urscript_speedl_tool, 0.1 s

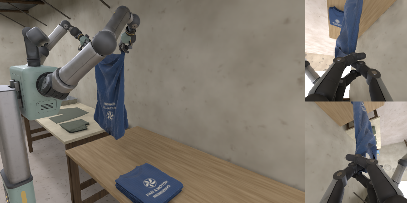R -179 -29 1282, -31 62 72, -92 0 -39, 0, tips 0 11 138, 23 -14 138, 0 21 152, -23 -14 139. L -457 -26 1555, 73 62 -29, 38 -1 93, 0, tips 0 -6 142, 23 13 138, 0 -17 151, -23 15 138. Base. Camera 804, 0 24 97, 100 -1 0

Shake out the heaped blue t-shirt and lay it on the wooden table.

speedl(in_tool([0.000, 0.000, 0.000, 0.00, 0.00, 0.00]), a=5) # right
rq_move(255) # right
set_thumb([0.000, 0.000, 0.000]) # right
set_index([0.000, 0.000, 0.000]) # right
set_middle([0.000, 0.000, 0.000]) # right
set_ring([0.000, 0.000, 0.000]) # right
speedl(in_tool([-0.003, 0.003, -0.007, 0.00, 0.00, 0.00]), a=5) # left
rq_move(254) # left
set_thumb([0.000, 0.000, 0.000]) # left
set_index([0.000, 0.000, 0.000]) # left
set_middle([0.000, 0.000, 0.000]) # left
set_ring([0.000, 0.000, 0.000]) # left
set_base([0.000, 0.000, 0.00])
